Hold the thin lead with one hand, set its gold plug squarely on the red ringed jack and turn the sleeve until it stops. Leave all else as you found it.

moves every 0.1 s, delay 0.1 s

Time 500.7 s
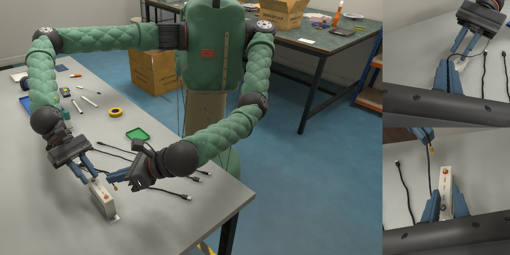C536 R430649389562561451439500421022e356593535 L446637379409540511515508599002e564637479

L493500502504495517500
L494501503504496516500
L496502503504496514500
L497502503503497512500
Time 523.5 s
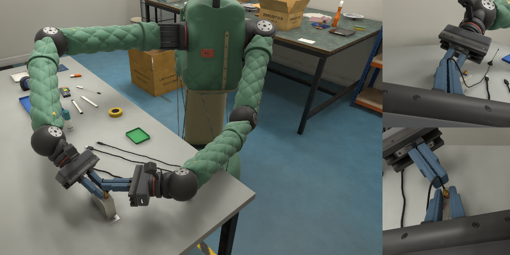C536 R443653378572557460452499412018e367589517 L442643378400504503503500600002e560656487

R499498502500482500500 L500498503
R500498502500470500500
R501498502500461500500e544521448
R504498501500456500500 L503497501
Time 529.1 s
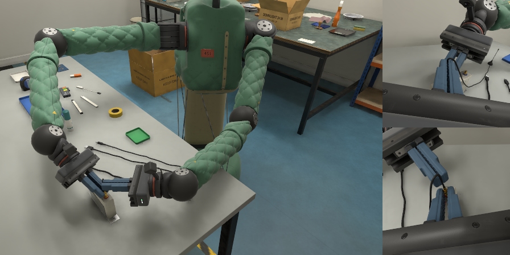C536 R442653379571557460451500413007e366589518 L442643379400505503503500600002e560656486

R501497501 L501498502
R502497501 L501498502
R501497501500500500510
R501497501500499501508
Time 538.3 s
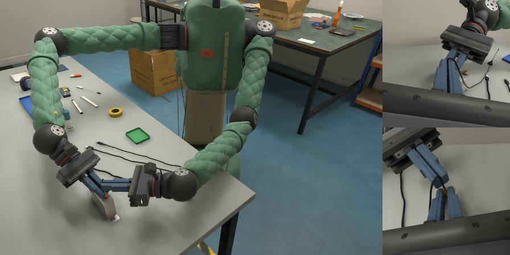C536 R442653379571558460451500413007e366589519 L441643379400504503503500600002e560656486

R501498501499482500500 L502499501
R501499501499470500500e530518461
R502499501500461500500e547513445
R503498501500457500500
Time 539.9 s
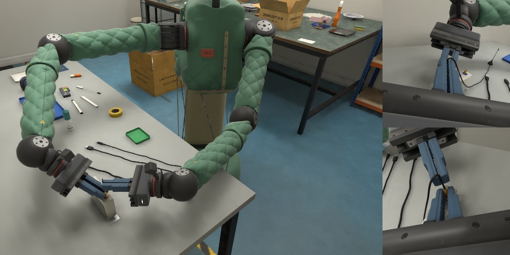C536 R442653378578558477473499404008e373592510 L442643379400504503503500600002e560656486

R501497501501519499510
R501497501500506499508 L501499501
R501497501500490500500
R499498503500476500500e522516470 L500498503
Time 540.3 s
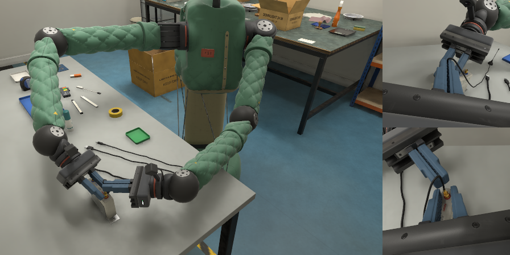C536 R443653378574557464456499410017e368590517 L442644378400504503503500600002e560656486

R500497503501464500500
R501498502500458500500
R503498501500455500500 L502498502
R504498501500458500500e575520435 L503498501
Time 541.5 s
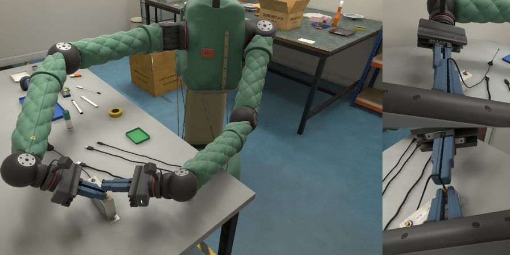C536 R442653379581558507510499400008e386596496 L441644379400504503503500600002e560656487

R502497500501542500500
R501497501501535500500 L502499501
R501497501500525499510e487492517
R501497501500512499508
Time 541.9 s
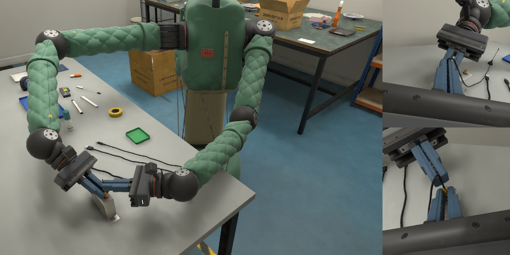C536 R442653378574558465457499410008e369591515 L442644378400504503503500600002e560656486

R502497501500499499500 L501498501
R500498502501483500500 L500498502
R498498502501470500500
R500497502500460500500
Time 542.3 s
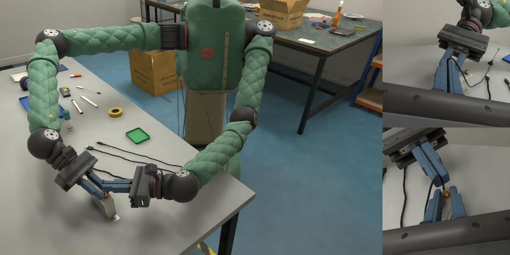C536 R442653378577558471465500406016e368590516 L442644378400504503503500600002e560656486

R502498502500456500500e560519437
R503497502500455500500
R504496502500458500500 L504498502
R504498503500470500485
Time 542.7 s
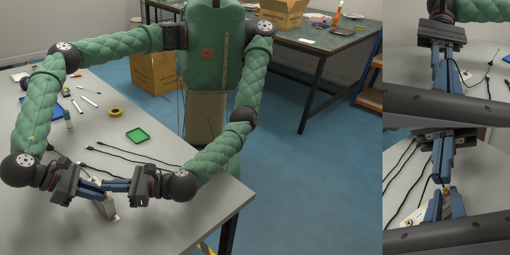C536 R442653378580557519524500403016e386595496 L441644378400504503503500600002e560656486

R503498503500487500500 L501498502
R499497503500504501500
R500497501500515501500 L500497503
R501497501500525501500e472498520 L503498502
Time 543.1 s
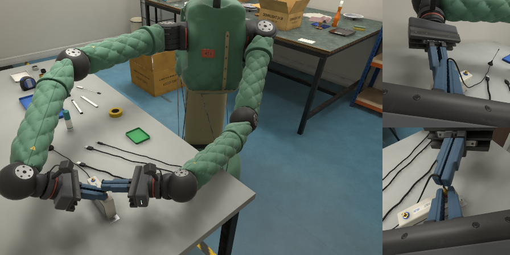C536 R442653379577557529536499407008e396598488 L441644378400504503503500600002e560656487

R501497500500535500500
R501497500501541500500e454491544
R501497500501542500500
R501497500501538500500
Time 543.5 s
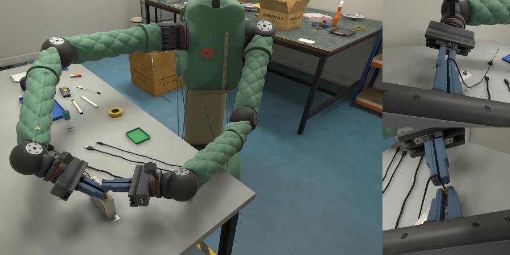C536 R442653379581557489487499401008e377594505 L442643379400504503503500600002e560656486

R500497501501532500500 L501499501
R500496501501518499510
R501496501500505499508
R501497501500490500500 L501498502
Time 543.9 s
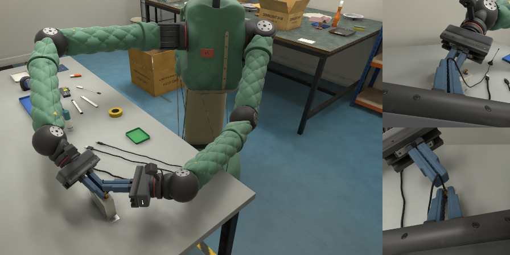C536 R443653378572557461452500412011e367589518 L442644378400504503503500600002e560656486

R500498502500476500500e523515469 L500497503
R500498502500465500500 L500498503
R501497502500459500500
R503498502500455500500e567521433 L503498501
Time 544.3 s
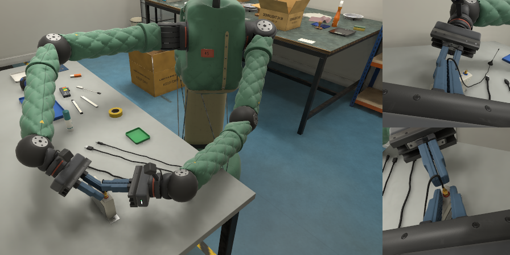C536 R442653378581557488486499401016e372592510 L441644378400504503503500600002e560656486

R503498502501457500500
R504497502500463500485 L503498502
R502498503500478501500
R501497503500496501500 L501497503
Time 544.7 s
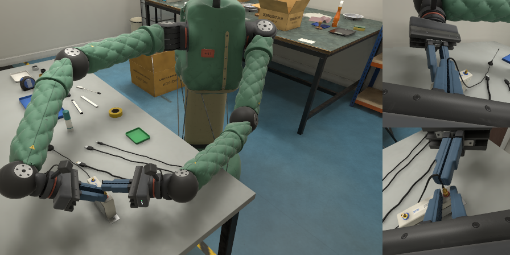C536 R442653378575557532540499408010e395598489 L442644378400504503503500600002e560656486

R499497502500510500500
R501497501500520500500
R502497501500530501500e464497527
R502498501501538501500
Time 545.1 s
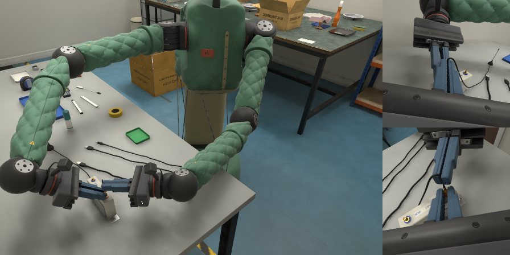C536 R442653379580557519523499403008e391598492 L442644379400504503503500600002e560656487

R502498500501542500500e457490543 L502498501
R501497500501543499500
R500497501501535500500 L501499501
R501497501500526499500 L501499501
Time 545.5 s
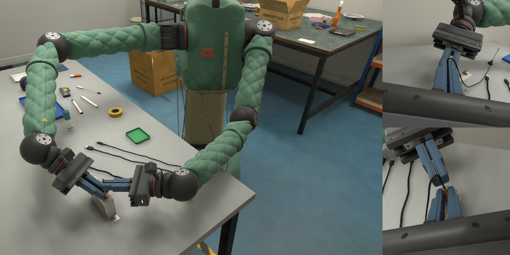C536 R442653378577557472466499406008e371592512 L442643379400505503503500600002e560656486

R501497501500514499500
hold
R500497501
hold
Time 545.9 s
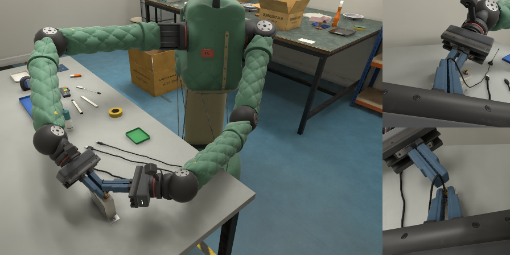C536 R442653378571557459451500413007e366589519 L442644378400504503503500600002e560656486

hold
R501497502 L502498502
hold
hold
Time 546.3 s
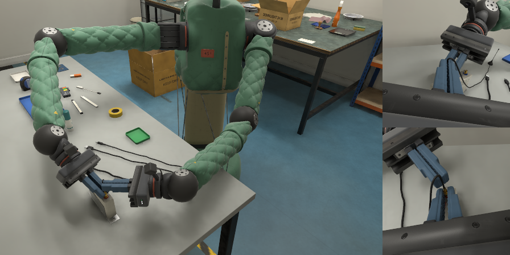C536 R442653378571557459450500413007e366589519 L442644378400504503503500600002e560656486

R500497502
R501498502
L501498502
hold
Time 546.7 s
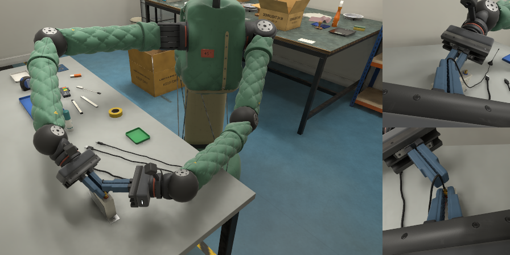C536 R442653378571557459450500413007e366589519 L442644378400504503503500600002e560656486

hold
R500497502500498500510
R500497501501494501508
R500497501501482501500
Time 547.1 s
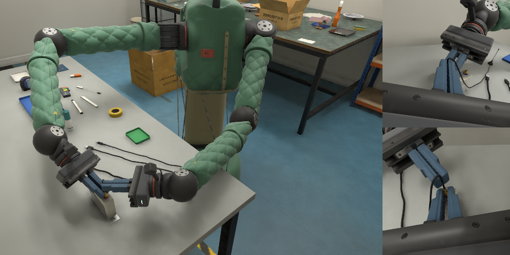C536 R442653378572557460452500412007e366589519 L442644378400504503503500600002e560656486

R501497501500469501500
R501499501500461500500e545522446
R502499501500456500500
R502498502500456500500e571518435 L502498502
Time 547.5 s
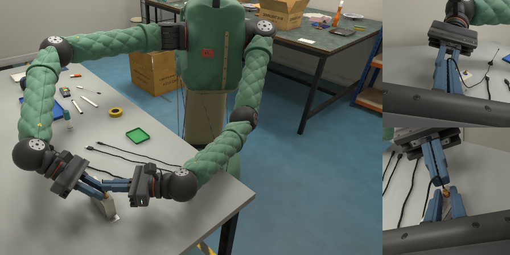C536 R442653378581558495493500400015e375594508 L441644378400504503503500600002e560656486

R502498503500458500500
R502497503500470500485
R502497503501488500500
R500497503500504500500 L500497503
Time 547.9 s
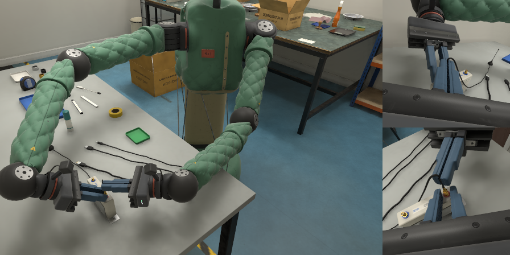C536 R442653378575557533541500409015e397598488 L442644378400504503503500600002e560657486

R500497502500515500500 L501497503
R501498502500524501500e472498522
R502498501500534501500
R502498501501541501500 L502498501
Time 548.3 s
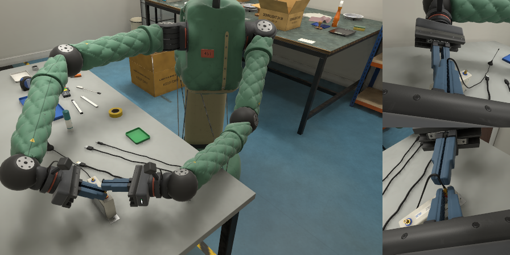C536 R442653379581558513517499401008e388597494 L441644379400504503503500600002e560657487

R501498501501543500500e459492542
R501497501501539500500
R501497501501530499500 L501498501
R501497501501518499510
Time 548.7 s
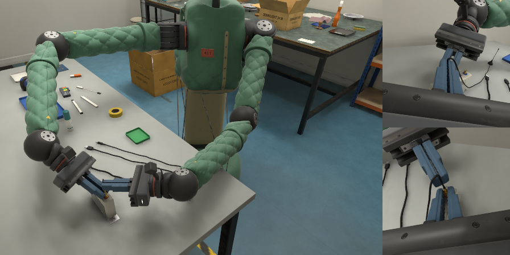C536 R442653378575558468461499408008e369591514 L442643379400505503503500600002e560656486

R501497501500505499508 L501498502
R502497501500491500500 L502498502
R501497501500476500500 L501498503
R501497501500464500500e538519454
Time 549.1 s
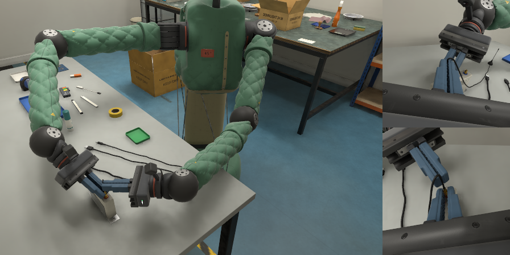C536 R442653379575558467460500408007e367591518 L442644378400504503503500600002e560656486

R501497501500458500500
R501497501499456500500
R502498502499459500500
R503499502500463500485e577520441 L502498501
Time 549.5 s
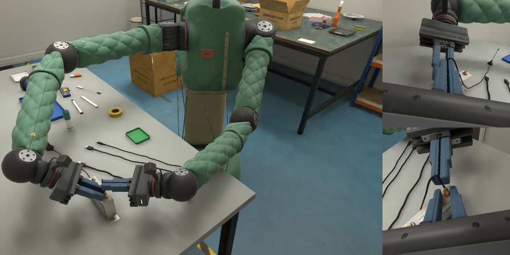C536 R442653379581557514517500401016e383596499 L441644379400504503503500600002e560657486

hold
R505500503500496501500
R504500504500510500500 L502497503
R505500504500519500500 L503497502
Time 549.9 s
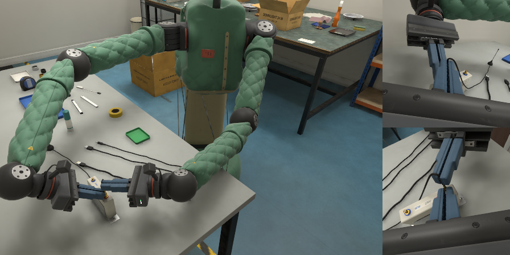C536 R441652378576558531538499408003e397598488 L441644379400504503503500600002e560657486

R506501503500530500500
R506501503500538501500e454495539 L503498501
R506501502501542500500e456492544 L502498501
R507501501501542500500e464493539
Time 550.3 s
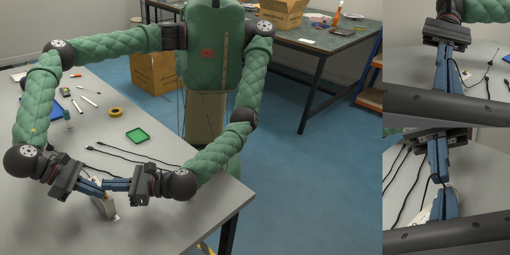C536 R441652379582558495494499400003e380595502 L442643379400505503503500600002e561657486

R506501501500535500500e476494528 L500498501
R506501500500526500513e487494517
Re499500501 L502499501
R506501499500499499500
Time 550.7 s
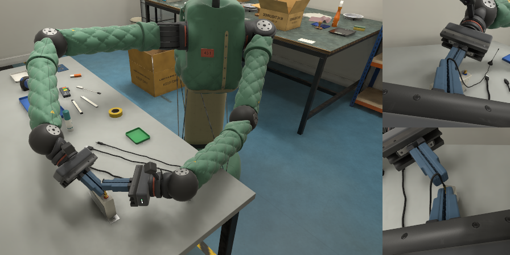C536 R441652379572558461452499412003e367590518 L442643379400505503503500600002e560656486

R505501499500483500500
R499498502500470500500e529517462 L499497502
R498497503500461500500e545512448 L499497503
R500496503500457500500
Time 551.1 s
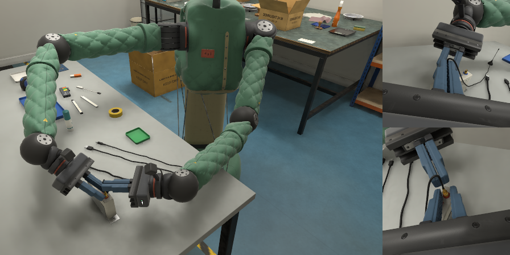C536 R442653378580558483479500402016e371593512 L442644378400504503503500600002e560656486

R502496502500457500500
R503498502500458500500 L502498502
R503498502501470500484 L503498502
R503497503501487501500
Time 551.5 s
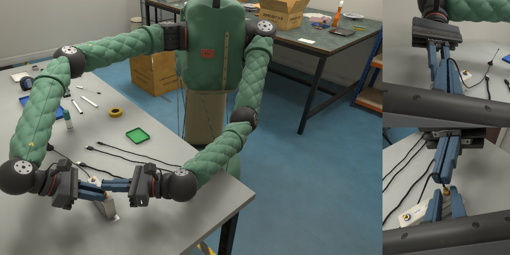C536 R442653378577557529536499407016e392597491 L441644379400504503503500600002e560656486

R500497503500504501500e508504494 L502497502
R500497502500515500500
R502497502500525501500
R503498501500534501500
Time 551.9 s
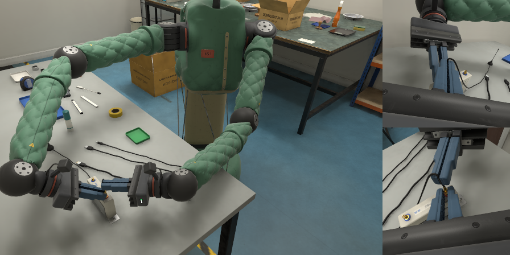C536 R442653378579557523528500404008e393597490 L441644379400504503503500600002e560657486

R502498501500541500500e453494543 L502498501
R502498501501544500500
R502497501501539500500
R501497501501531499500 L501499501
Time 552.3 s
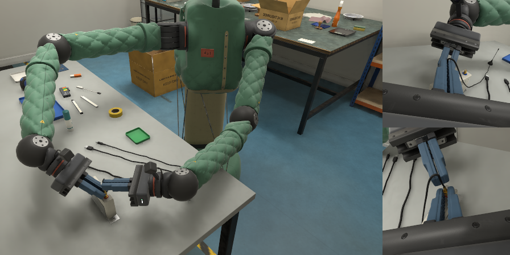C536 R442653379578558477472499404007e373592510 L442643379400505503503500600002e560656486

R502497501501519499510
R502497501501505499508
R503497500500490500500e512508484 L502498502
R501498501500476500500 L501498503
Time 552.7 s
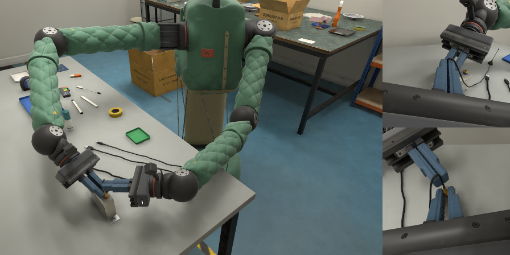C536 R442653378572557462454500411017e367589518 L442644378400504503503500600002e560656486

R500498502500465500500
R500498502500459500500e551519443 L500498502
R502497502500455500500
R503497502500457500500
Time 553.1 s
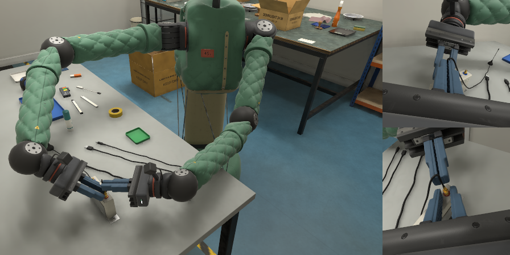C536 R442653378582558501502499400015e377594505 L441644379400504503503500600002e560656486

R503499502501463500485 L503498502
L502497502
R502497503500496501500
R498497502499511501500 L500497503
